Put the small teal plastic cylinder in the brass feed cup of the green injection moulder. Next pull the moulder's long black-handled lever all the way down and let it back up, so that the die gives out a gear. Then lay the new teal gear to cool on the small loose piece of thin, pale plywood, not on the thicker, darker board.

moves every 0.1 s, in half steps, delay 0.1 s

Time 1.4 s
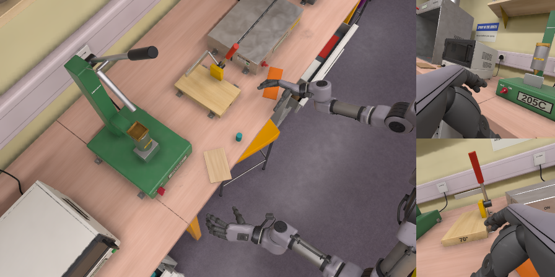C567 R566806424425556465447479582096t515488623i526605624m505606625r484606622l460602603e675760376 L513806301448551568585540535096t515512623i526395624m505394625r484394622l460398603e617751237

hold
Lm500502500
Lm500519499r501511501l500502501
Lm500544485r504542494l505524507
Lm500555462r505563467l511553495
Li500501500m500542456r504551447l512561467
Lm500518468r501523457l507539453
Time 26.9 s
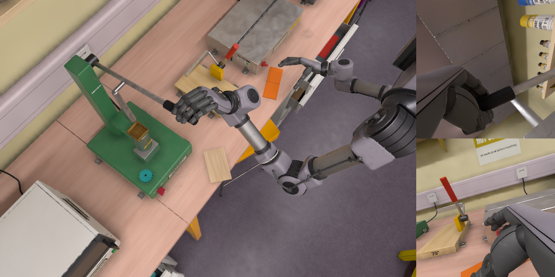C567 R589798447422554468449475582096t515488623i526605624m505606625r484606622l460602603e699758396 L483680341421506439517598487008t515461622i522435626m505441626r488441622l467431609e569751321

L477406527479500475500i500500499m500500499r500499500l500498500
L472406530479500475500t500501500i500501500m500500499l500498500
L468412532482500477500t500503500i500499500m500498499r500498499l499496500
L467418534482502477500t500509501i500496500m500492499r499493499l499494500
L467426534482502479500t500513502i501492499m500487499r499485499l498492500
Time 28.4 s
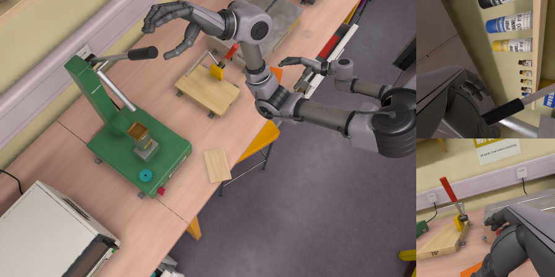C567 R589798448422554468449475582096t515488623i526605624m505606625r484606622l460602603e699758396 L477637363426518436553575459053t514487624i524419625m505419625r486419621l464413609e553719371

L500500500l501503500
Ll501502500
Ll501502500
hold
L500500500t501501501i500499501m500501500
Lt501507501i501493502m500510497r501507499l500502500
Lt500515501i501485502m500529479r502525488l504517498
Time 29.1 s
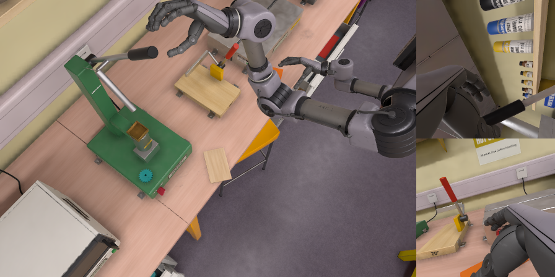C567 R589798448422554468449475582096t515488623i526605624m505606625r484606622l460602603e699758396 L478637363426517436553575460052t515487624i524419625m505420625r486419621l465419609e553719372

Lt500521499i502480499m500534460r503537469l508538483
Lt500519498i502485498m500523460r502533455l508541461
Li501492498m500509474r501516459l504524455
Lm500502487
Ll500500489
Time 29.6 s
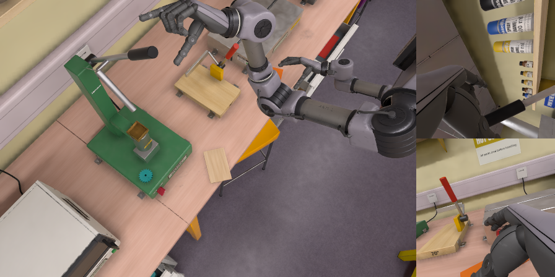C567 R589798448422554468449475582096t515488623i526605624m505606625r484606622l460602603e699758396 L478637363426517436553575460070t515511623i526396625m505456581r489460576l473464573e553719373

Lm500500496r500500497l500500496
L500516500506498500500t500497501i500503501
L503546501517496501500t500494501i499507501
L502574499527494499500t500491501i499510501
L501590497534494499500t500489501i499511500
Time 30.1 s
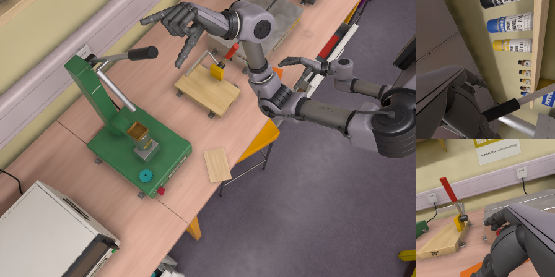C567 R589798448422554468449475582096t515488623i526605624m505606625r484606622l460602603e699758396 L478641364426521436553577465066t515509624i525399626m505456575r489460567l473463560e555722372

L500596494536492501500t500489500i499510499
L497598492536492501500t500496500i500502500r500500499
L495596491535492499500t500485500i499512500m500500497r500500498l500500498
L494598487535490499500t500499500i500501500m500500499r500499500l500499500
L492596484536492501500t500497500i500503500
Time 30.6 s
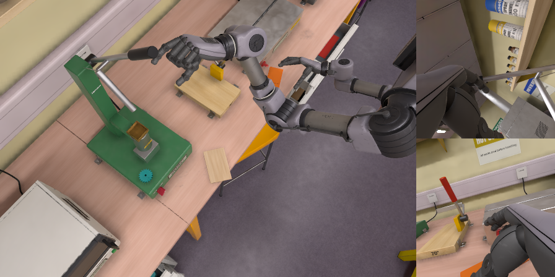C567 R589798448422554468449475582096t515488623i526605624m505606625r484606622l460602603e699758396 L478668362430541441554584494046t515495625i524412626m505456574r489460566l473463559e562734365

L490594482536492501500t500504500i501496500m500500502r500500501l500500501
L485598482538492500500m500500501
L484596478538494500500
L482594477538494500500
L479596475537494498500
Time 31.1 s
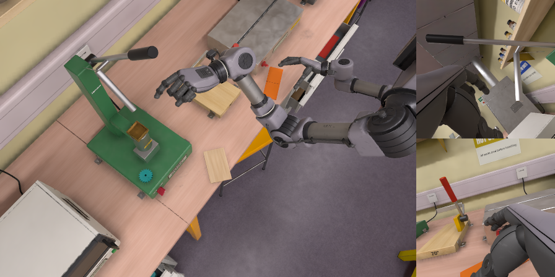C567 R589798448422554468449475582096t515488623i526605624m505606625r484606622l460602603e699758396 L475695358433559454553581527044t515494625i524413626m505456574r489460566l473462560e567744354

L475596475537494498500
L473596471537494498500
L472594472535494499500
L467596471535494499500
L464596468537494496500
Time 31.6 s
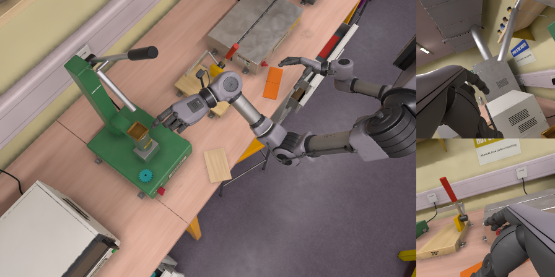C567 R589798448422554468449475582096t515488623i526605624m505606625r484606622l460602603e699758396 L468721351436572473551566555045t515495625i524413626m505456574r489460566l473462560e568749341

L463592466537496496500
L463594466537496496500
L463594466536496494500
L462594468538496494500
L462594468538496494500
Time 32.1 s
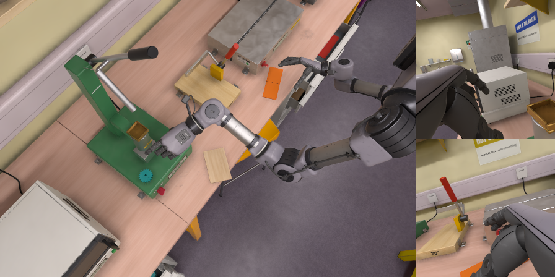C567 R589798448422554468449475582096t515488623i526605624m505606625r484606622l460602603e699758396 L458747343439579496550542576045t515495625i524413626m505456574r489460566l473463560e567750328

L465592472536496494500
L468592475536498494500
L472590478536498494500
L470592479537498496500
L471590482533496497500
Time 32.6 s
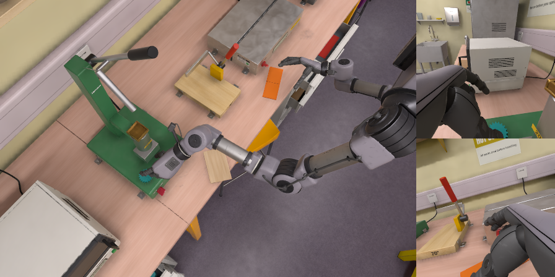C567 R589798448422554468449475582096t515488623i526605624m505606625r484606622l460602603e699758396 L449773336444580522548510587045t515495625i524413626m505456574r489460566l473463560e565748319

L474592485528496497500
L481578494520498497500
L488558502510500499500
L494536508504500501500
L498516507
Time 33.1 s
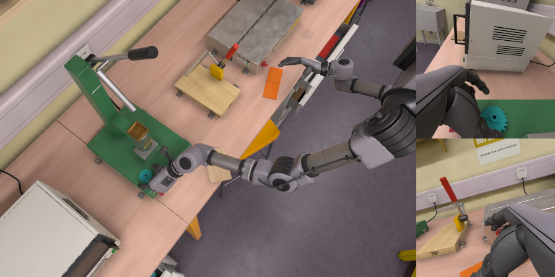C567 R589798448422554468449475582096t515488623i526605624m505606625r484606622l460602603e699758396 L443794334444574538546490588045t515495625i524413626m505456574r489460566l473463560e561745321

hold
hold
hold
hold
L493510504t500501500
L488518508t500496500i500505500m500500499r500500499l500500499
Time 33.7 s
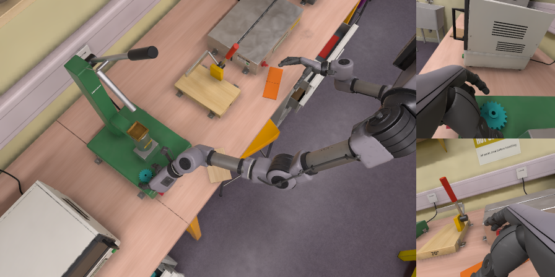C567 R589798448422554468449475582096t515488623i526605624m505606625r484606622l460602603e699758396 L443796335444574538546489588045t515495625i524413626m505456574r489460566l473463560e560745322

L488520508t500500499i500499500m500500501r500499500l500500499
L495520504t500497500i500504500m500500499r500500499
L498518501t500502500i500500499m500500501r500500501l500500501
L501512502t500498500i500503500l500500501
L503510501t500497500i500505500
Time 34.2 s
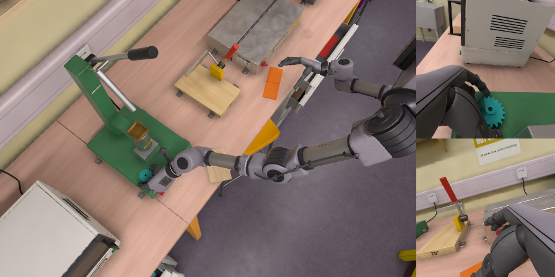C567 R589798448422554468449475582096t515488623i526605624m505606625r484606622l460602603e699758396 L441801336444573538546489588042t515493625i524416626m505456574r489460566l473463559e557742327

Lt500497500i500505501
Lt500497500i500505500
hold
Lt500498500i500505500
Lt500498500
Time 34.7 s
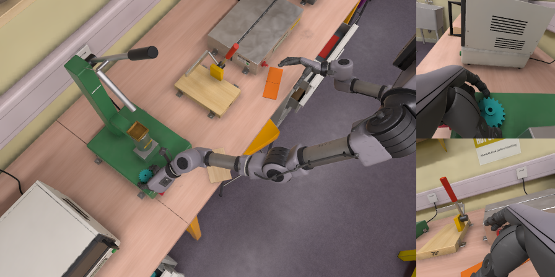C567 R589798447422554468449475582096t515488623i526605624m505606625r484606622l460602603e699758396 L440801335443573538546490588038t515490625i524417626m505456575r489460567l473462560e557742327

Lt500497500
hold
Lt500497500
Lt500497500i500500499
Lt500497500
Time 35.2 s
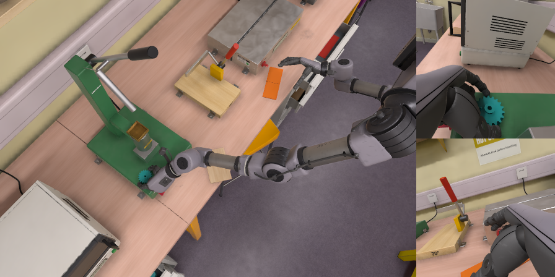C567 R589798447422554468449475582096t515488623i526605624m505606625r484606622l460602603e699758396 L440801335443573537546490588034t515487625i524418626m505456575r489460567l473462560e557742327

Lt500497500
Lt500497500i500501501
Lt500497500i500501501
Lt499500500i500502501
Lt500492499i499510500m500500498r500500498l500500499
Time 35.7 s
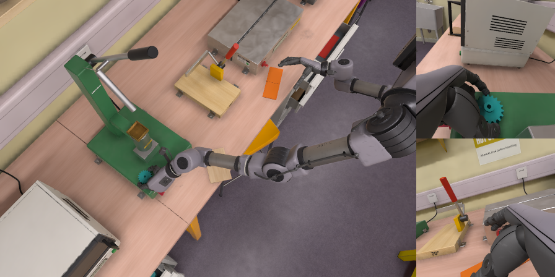C567 R589798448422554468449475582096t515488623i526605624m505606625r484606622l460602603e699758396 L440801336443573538546490588032t515483625i524416626m505456575r489460567l473462560e557742327

Lt501484497i499519498m500500497r500500497l500500497
Lt502479495i498523496m500500497
Lt502481496m500500497r500500497
Lt502480496i498524496m500500497r500500497l500500498
L505506503m500500497l500500498
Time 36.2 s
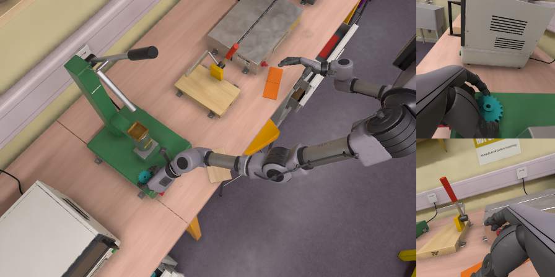C567 R589798448422554468449475582096t515488623i526605624m505606625r484606622l460602603e699758396 L440801336443573538546490588028t515481624i524418626m505456571r489460563l473462557e557742327

L509494501m500500497r500500497l500500498
L517480501t503480496m500500497l500500498
L537472503501500502500
L560476509499502504500m500500497r500499497l500499498
L587490515501502504500
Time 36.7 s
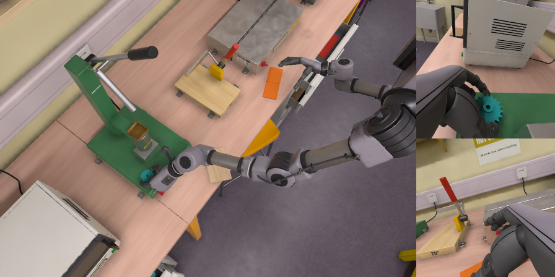C567 R589798448422554468449475582096t515488623i526605624m505606625r484606622l460602603e699758396 L444797336443573538546490588028t514481624i524419626m505456567r489460559l473462554e562746323

L599498520503502503500
L602504523505504503500m500499498r500499499l500499498
L601508525504506501500
L602514527503506497500
L599520526501506497500
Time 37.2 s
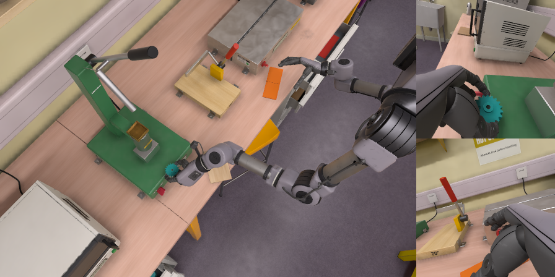C567 R589798448422554468449475582096t515488623i526605624m505606625r484606622l460602603e699758396 L470796341443571541549489587029t514481624i524419626m505455563r488458556l472461551e584756311

L597524527501504497500t505479496r500499499l500499500
L597528527501504496500
L596530527499504496500
L595536525497504499500
L582542523497502499500
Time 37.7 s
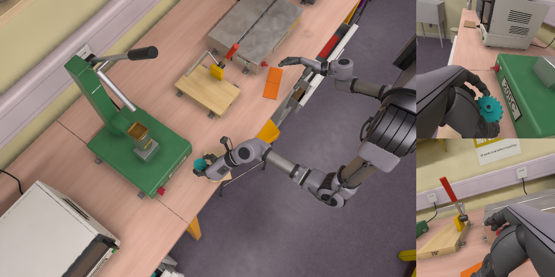C567 R589798448422554468449475582096t515488623i526605624m505606625r484606622l460602603e699758396 L496803349447573543552487585029t515482624i524419626m505455563r488457556l472460551e607761311

L568550521497502499500
L543548515
L523544505
L506524500
hold
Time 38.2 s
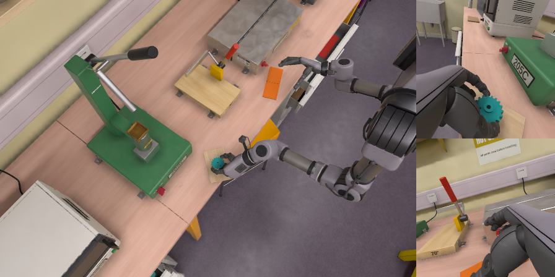C567 R589798448422554468449475582096t515488623i526605624m505606625r484606622l460602603e699758396 L512815353448574542553489584029t515482624i524420626m505455563r488457556l472460551e619761316

L500502500
hold
L498502501
L496508501
L495516504
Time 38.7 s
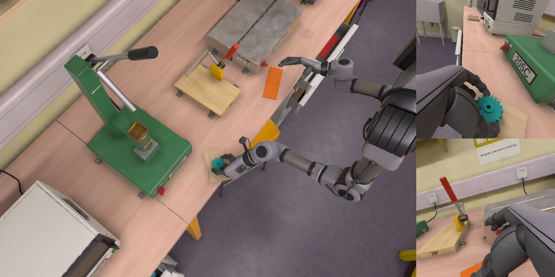C567 R589798448422554468449475582096t515488623i526605624m505606625r484606622l460602603e699758396 L512816353448574543553489584029t515482624i524420626m505455563r488457556l472460551e619761316

L495516504
L498514501t502484497i498517497
L499510498t501494499i500506499
L500506500t500501500i500499500
L500504500
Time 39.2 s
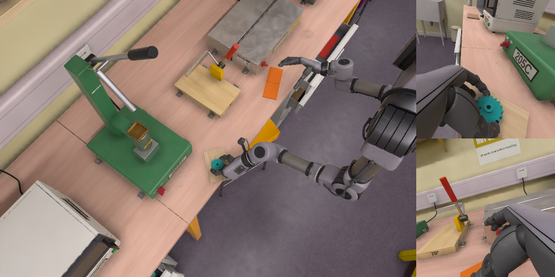C567 R589798448422554468449475582096t515488623i526605624m505606625r484606622l460602603e699758396 L511820353448574543553489584030t515483624i524420625m505455563r488457556l472460551e618761317

L500504500500500500500
Lt501500500i500498500
Lt500502500i500496500
Lt500508500i501491500m500501503r500501503l500501502
L502500499t500505500i500494501m500501505r500502505l500501504
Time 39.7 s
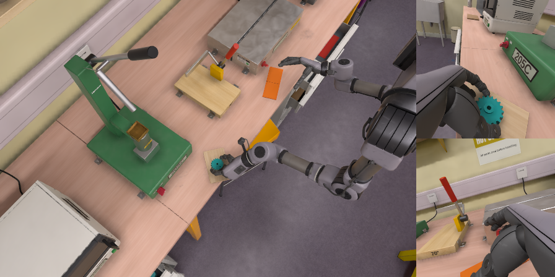C567 R589798448422554468449475582096t515488623i526605624m505606625r484606622l460602603e699758396 L511820354447574542553490584034t515486625i524419625m505455563r488457556l472460551e618761317

L511482494502500499500t500506499i501491500m500500506r500502506l500501504
L521458487503500501500t500506500i501490500m500500506r500501505l500501504
L536438475503500501500t500508500m500500505r500501505l500501504
L547430470503500501500t500510500i501492500m500500504
L546438472500500500500t500509500i501494500r500500503l500501502
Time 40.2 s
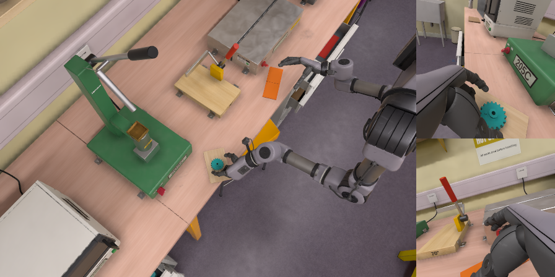C567 R589798448422554468449475582096t515488623i526605624m505606625r484606622l460602603e699758396 L515812351447573543553489584050t515496624i525405626m505456571r489460563l473462557e624760313

L533452478497500497500i500497500m500500502
L516474491i500501500r500500501l500500501
L505492496i500503500
hold
hold
